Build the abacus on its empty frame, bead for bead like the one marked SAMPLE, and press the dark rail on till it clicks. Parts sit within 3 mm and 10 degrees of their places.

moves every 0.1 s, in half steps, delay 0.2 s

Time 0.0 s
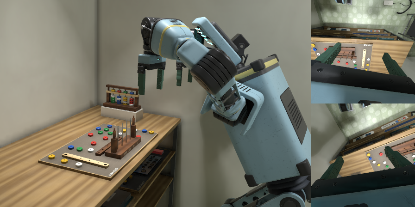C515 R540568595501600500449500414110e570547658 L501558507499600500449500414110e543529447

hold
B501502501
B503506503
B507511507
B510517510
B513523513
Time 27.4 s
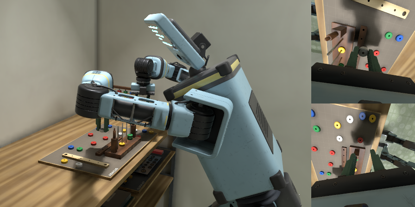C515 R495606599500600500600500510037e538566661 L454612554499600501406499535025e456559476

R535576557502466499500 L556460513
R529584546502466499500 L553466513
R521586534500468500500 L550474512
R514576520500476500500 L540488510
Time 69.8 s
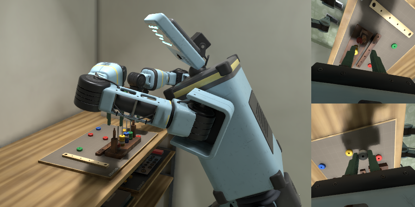C515 R483621611500600499594499465024e540572663 L463602545499600501400499497040e458552468

R496460464e476476484 L460510471500462500500
R497462463 L462522472500462500500
R497464460 L464530473500462500500
R496464459 L465532475500462500500
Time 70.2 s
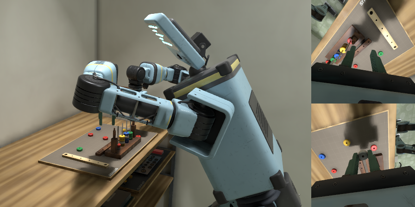C515 R482613604501600500594499465024e535567659 L456604539499600500404499472040e458553462

R495466457 L469534476500462500500
R496468456 L471536478500462500500
R497472453 L471540478500462500500
R497476450 L472540479500462500500
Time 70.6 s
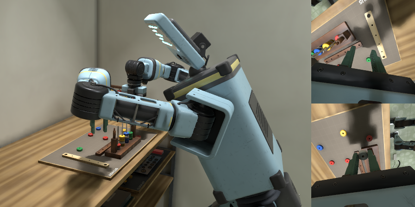C515 R481605593501600500594499465024e529563654 L448612534499600500418499443040e458557458

R495480451 L473540481500462500500e501512486
R495484451 L474542482500464500500
R498492454e475486471 L474542482501464502500
R497502460e479492476 L477544483501462502500
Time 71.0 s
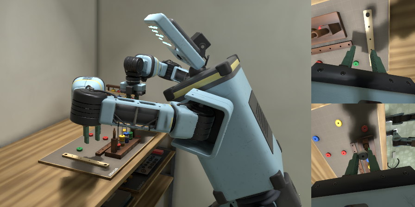C515 R481601584501600500594499465024e522560648 L443620530499600500434500425040e458560455

R497510471e484498482 L479544484500464500500
R497518481 L484546487500466500500
R498516491 L489536491500476500500
L495518497500488500500
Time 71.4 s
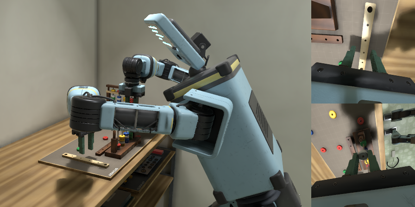C515 R480604577501600500594499465024e519559643 L438631526499600500459500409040e458565453

hold
hold
hold
R500508500
R500514500
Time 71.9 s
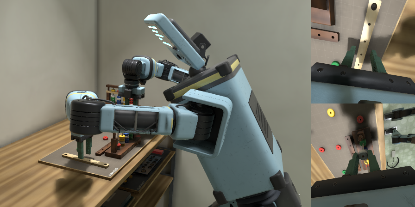C515 R480604577501600499594499465024e518560643 L437632526499600500462500408040e457566452

R500522500
R498528501
R498544501
R500558500
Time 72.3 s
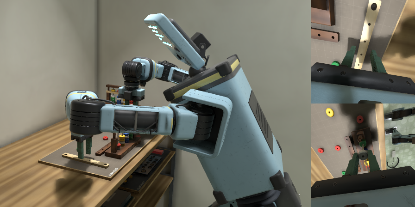C515 R480608577501600499594499465024e518563644 L438632526499600500461500408040e457566452

R500566500
R500562500
R500544500
R500524500
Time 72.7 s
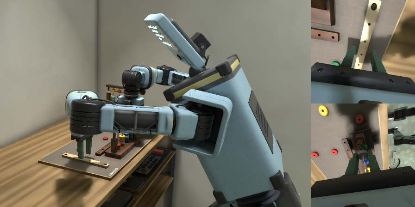C515 R480620577501600500594499465024e518570644 L437632526499600500461500408040e457566452

R500510500
hold
hold
R500500500500500500515
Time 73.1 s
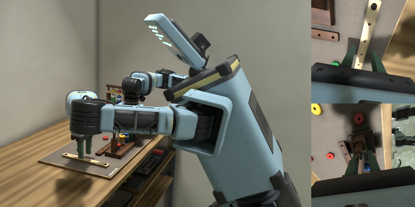C515 R480625577501600499594499465024e518572644 L437632526499600500461500408040e457566452

R500500500500500500513
hold
hold
R500494500
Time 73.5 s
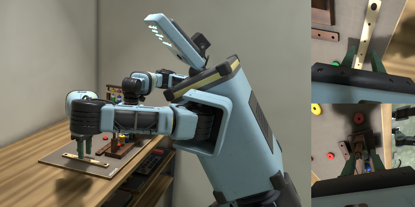C515 R480625577501600499594499465037e518572644 L437632526499600500461500408040e457566452

R500460500e501474502
R500424500e500454497
R496402501e502444496
R485402505
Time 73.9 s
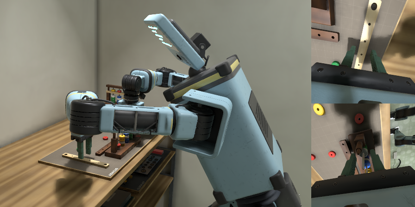C515 R480617577501600499594499465037e518567644 L437632526499600500461500408040e457566452

R456434516
R424474528
R408514534
R410540533e480516477
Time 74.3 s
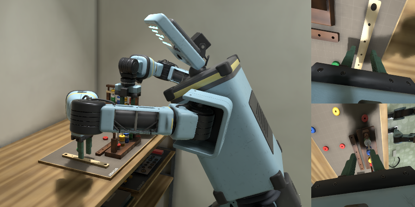C515 R468603582501600499594499465037e517560641 L438632526499600500461500408040e457566452

R414556532
R415564530
R417572529
R420572529
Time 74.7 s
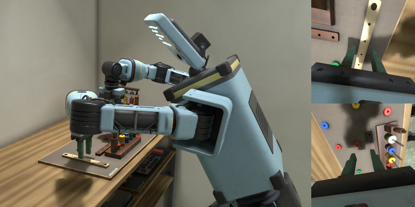C515 R452613587501600499594498465037e512565635 L438632526499600500461500408040e457566452

R423572529
R428572527
R442564521
R455552515
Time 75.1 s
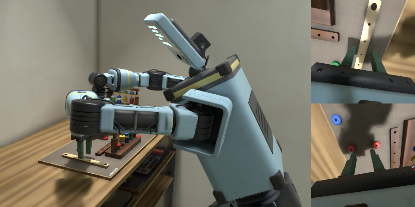C515 R436628593501600499594498465037e506573625 L437632526499600500461500408040e457566452

R475530508
hold
R498502501
hold
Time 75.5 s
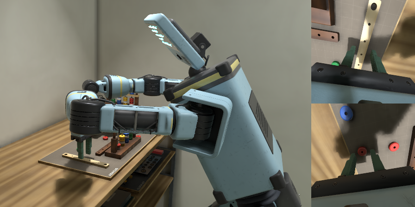C515 R430634595501600500594499465037e503576619 L437632526499600500461500408040e457566452

R500504500
R498514501
R498524504
R498526501
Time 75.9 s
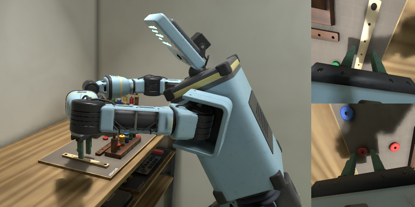C515 R430636596500600500594499465037e503577619 L437632526499600500461500408040e457566452

R498522501e500504497
R500512500
hold
hold
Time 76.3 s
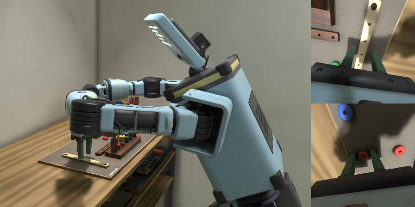C515 R430640596501600500594499465037e503578618 L437632526499600500461500408040e458566452

hold
R500500500500500500462
hold
hold
hold
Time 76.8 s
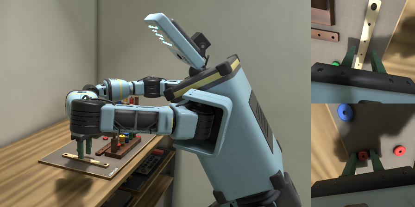C515 R430640596501600500594499465025e503578618 L438632526499600500461500408040e458566452

R508490491
R520468475
R536450456
R550442439
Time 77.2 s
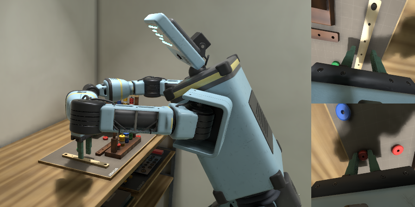C515 R432637594500600500594500465024e504577620 L437632526499600500461500408040e457566452

R558442429
R561444427e503468510
R561442427e503462503
R561442427
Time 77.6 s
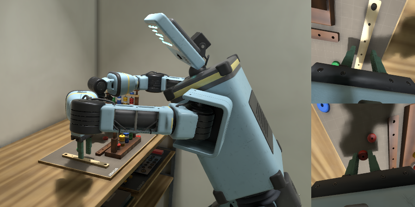C515 R445623578500600500594500465024e506571625 L437632526499600500461500408040e457566452

R560442425
R560446425
R560446425
R561448427
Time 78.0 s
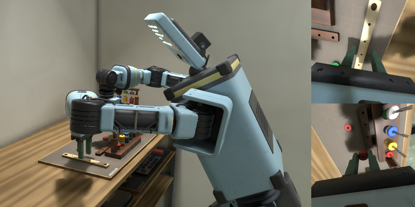C515 R458611562500600500594500465024e505565623 L437632526499600500461500408040e458566453

R556462433e492472472
R545482445
R530496464
R511498485
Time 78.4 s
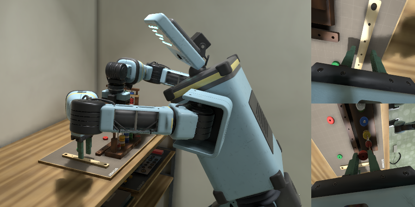C515 R468605550500600500594500465024e504560617 L438632526499600500461500408040e457566452

L500500500
R500500500
hold
R500504500
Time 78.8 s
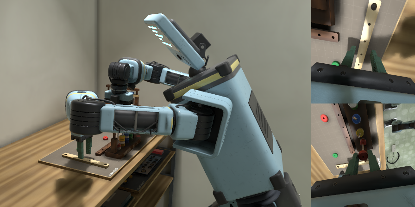C515 R469604548501600499594499465024e503559616 L437632526499600500461500408040e457566452

R498512501
R498520501
R498524501
R498538501
R500560500
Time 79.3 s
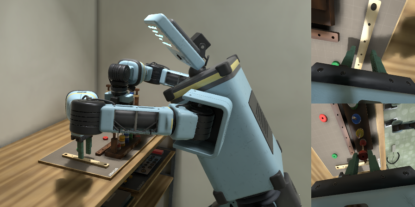C515 R469607548501600499594499465024e503562617 L438632526499600500461500408040e458566452

R500576500
R499580498e498538501
R499566498
R500540500
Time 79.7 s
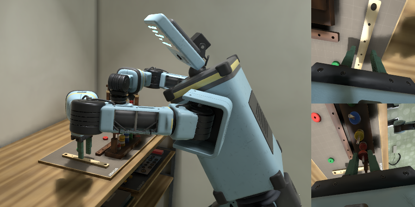C515 R469623548501600500594499465024e503570617 L438632526499600500461500408040e458566452

R500520500
hold
hold
hold
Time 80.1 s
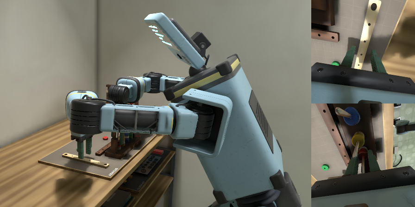C515 R469628548501600499594499465024e503572617 L437632526499600500461500408040e458566452

R500500500500500500514
hold
hold
hold
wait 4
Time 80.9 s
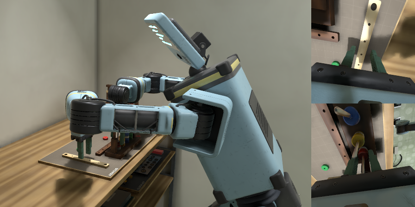C515 R469628548501600499594499465038e503572617 L438632526499600500461500408040e458566452

R500480500
R500444500
R504416507500494500500
R511406522500486500500e510446518
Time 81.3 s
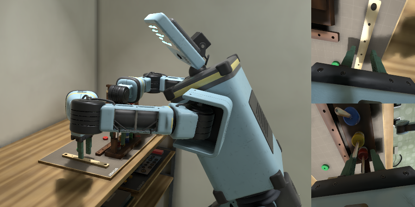C515 R469623548501600499594499465038e503570617 L437632526499600500461500408040e458566452

R519414544500480500500
R529430565500476500500
R535450581499476498500
R538468591502476499500
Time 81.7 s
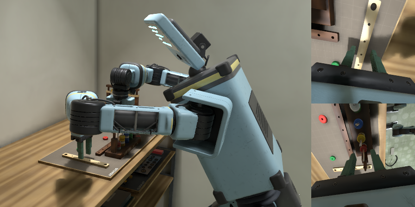C515 R472606554500600499597500476038e507561625 L437632526499600500461500408040e458566452

R539484595502474499500e552500582
R539498598502474499500e559504581
R539514598500474500500
R538530594500476500500
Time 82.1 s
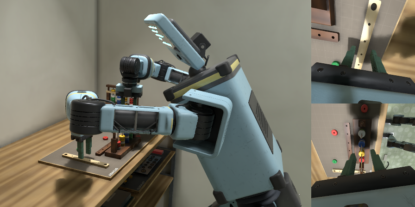C515 R481600576501600499600499497038e518560643 L438632526499600500461500408040e458566452

R534548579502478499500
R525570560502480499500
R514588538502484499500
R504600517e519548516
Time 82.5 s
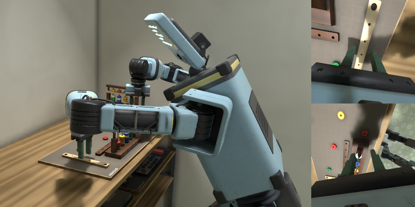C515 R488608592500600499599500512038e531569656 L438632526499600500461500408040e458566452

R500598503e507544505
R499586498e504540502
R500560500
R500528500
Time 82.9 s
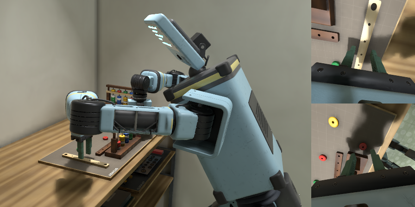C515 R489631595501600500599499517038e533578658 L437632526499600500461500408040e457566452

hold
hold
hold
R500510500
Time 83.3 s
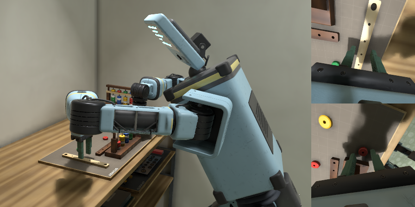C515 R489634595501600500599499517038e534580658 L437632526499600500461500408040e457566452

R498522501
R498526501
R500522500
hold
R500504500
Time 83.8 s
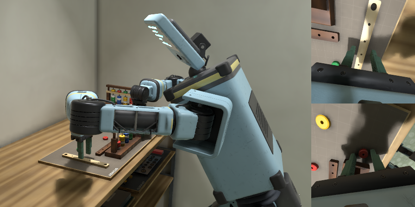C515 R489639595501600500599499517038e534583658 L437632526499600500461500408040e458566452

R500500500
hold
R500500500500500500461
hold
hold
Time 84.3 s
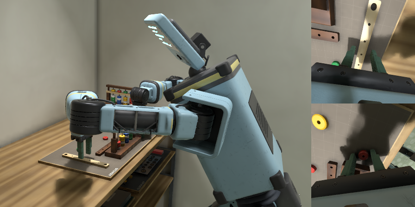C515 R489639595501600500599499517037e534583658 L438632526499600500461500408040e458566452

hold
R500492500
R500458500
R502420499
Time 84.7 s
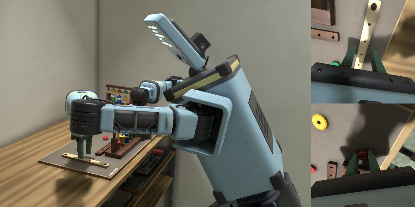C515 R489639595501600500599499517024e534583658 L438632526499600500461500408040e458566452

R502400499
R502394499e493444498
R498396494499504498500e491438492
R494400481499508498500
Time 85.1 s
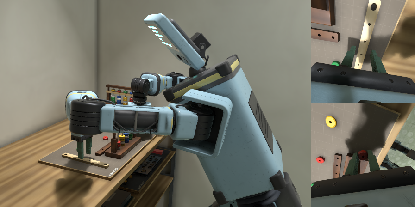C515 R489622595500600500599500517024e533573658 L438632526499600500461500408040e457566452

R481420453500518500500
R470448425502526499500
R460468408500528500500
R459482403500528500500
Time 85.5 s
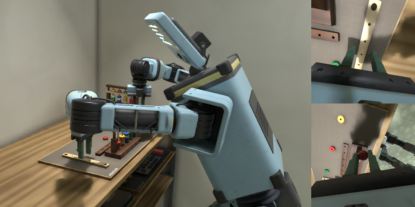C515 R485602586501600500600499505024e524563650 L438632526499600500461500408040e458566453

R458492402500530500500e440478417 Le500498500
R458500402500530500500e447482416
R458508402500528503500e453488414
R462514406500526503500
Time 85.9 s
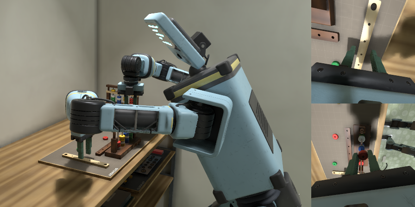C515 R477600568502600500599498485024e511558632 L437632526499600500461500408040e458565453

R469520424500522500500
R476522447498518501500
R488516474
hold
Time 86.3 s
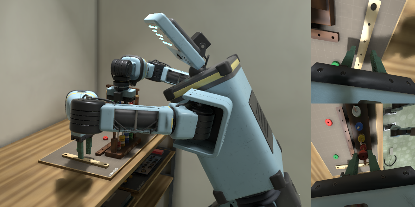C515 R470603550502600500595498468024e504559617 L437632526499600500461500408040e458565453

R500500500500500500500
hold
hold
R500508500 L502512499
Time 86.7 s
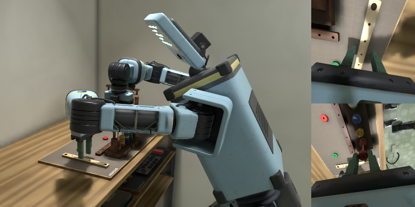C515 R469604548501600500594499465024e503559616 L438632526499600500461500408040e458565453

R500514500 L502524499
R498522501 L500528500
R498528501 L498522501
R500544500 L501512502
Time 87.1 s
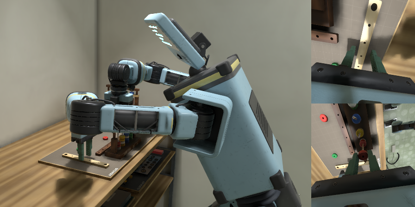C515 R469607548501600500594499465024e503561616 L438636526499600500461500408040e457567453

R500560500 L500504500
R500566500e498532504
R500562500e498526501
R499544498
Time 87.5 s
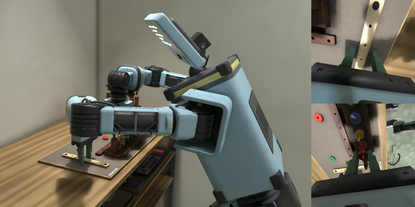C515 R469617548501600500594499465024e503567617 L438638526499600500461500408040e457568453

R499524498
R500510500
hold
hold
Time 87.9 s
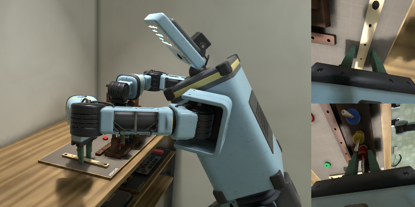C515 R469625548501600500594499465024e503570617 L438638526499600500461500408040e457568453

R500500500
R500500500500500500514 L500500500500500500460
R500500500500500500513
hold
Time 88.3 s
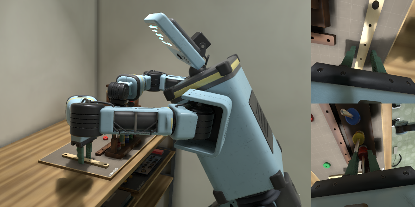C515 R469625548501600500594499465038e503570617 L438638526499600500461500408024e457568453

hold
R500496500 L501496502500502500500
R500472500 L503474503500510500500
R500442500 L504448505500520500500
